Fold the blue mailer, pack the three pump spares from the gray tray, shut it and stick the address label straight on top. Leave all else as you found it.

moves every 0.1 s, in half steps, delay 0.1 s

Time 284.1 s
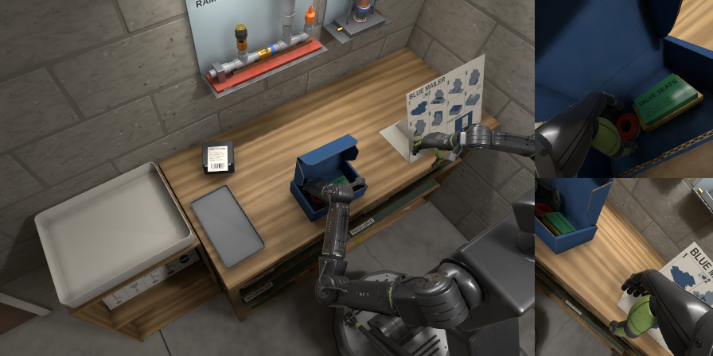C558 R645765436503600495433506574062t515508624i521585625m504585625r487586622l473588609e736729417 L551794413500600500549500413058t515490625i521416625m504416625r488421622l473418610e551764318

hold
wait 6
L498498499
hold
L499498497
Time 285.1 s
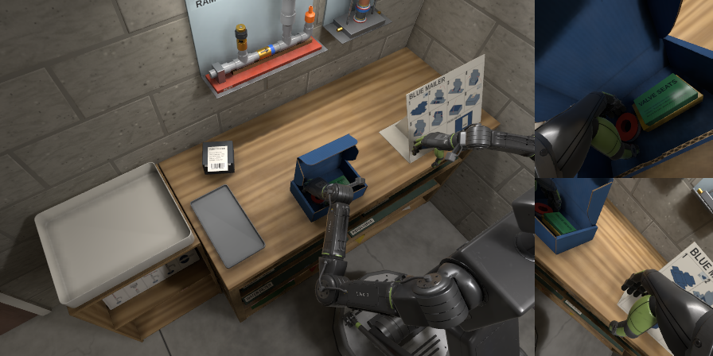C558 R645765436503600495433506574062t515508624i521585625m504585625r487586622l473588609e736729417 L551794413500600500549500413068t515495625i521412625m504412625r488412622l473410609e551764318

hold
L499496497
L499490497
L499476497
L499452497
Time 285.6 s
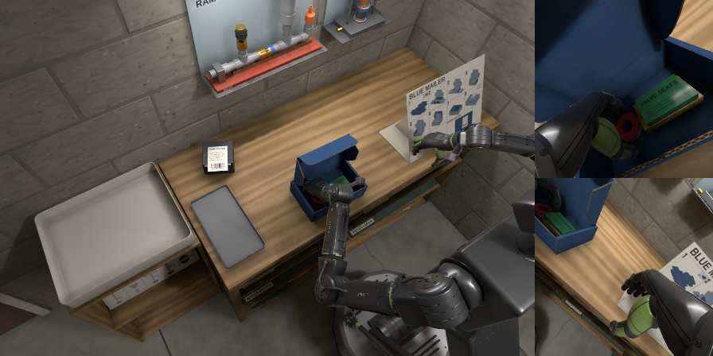C558 R645765436503600495433506574062t515508624i521585625m504585625r487586622l473588609e736729417 L551792413500600500549500413068t515495625i521412625m504412625r488412622l473410609e551764318

L502430494l500499500
L507416485
L514414474
L524426454e482484498
